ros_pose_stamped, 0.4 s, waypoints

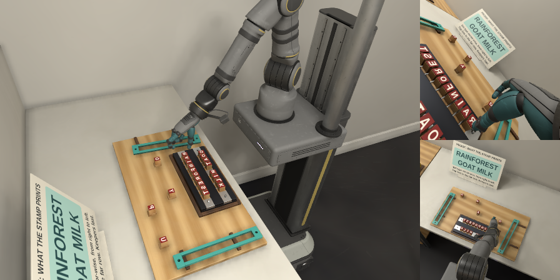R 440 60 85, 14 1 -99, 98 17 14, 30, tips 14 10 107, 13 68 92, 5 36 62. Base. Camera 695 795 754, -34 -70 -63, -92 40 5
pose: {position: {x: 0.4403, y: 0.0603, z: 0.0850}, orientation: {x: 0.643, y: 0.762, z: 0.049, w: 0.050}}
gripper: {position: 0.0299}
thumb: {thumb_x: 0.0137, thumb_y: 0.0099, thumb_z: 0.1068}
index: {index_x: 0.0129, index_y: 0.0684, index_z: 0.0916}
middle: {middle_x: 0.0050, middle_y: 0.0364, middle_z: 0.0621}
base: {forward: 0.0000, left: 0.0000, turn_left: 0.000}

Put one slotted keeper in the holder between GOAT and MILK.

pose: {position: {x: 0.4449, y: 0.0325, z: 0.0837}, orientation: {x: 0.498, y: 0.862, z: 0.077, w: 0.052}}
gripper: {position: 0.0303}
thumb: {thumb_x: 0.0126, thumb_y: 0.0093, thumb_z: 0.0912}
index: {index_x: 0.0129, index_y: 0.0670, index_z: 0.0912}
middle: {middle_x: 0.0048, middle_y: 0.0366, middle_z: 0.0615}
base: {forward: -0.0006, left: 0.0001, turn_left: 0.000}
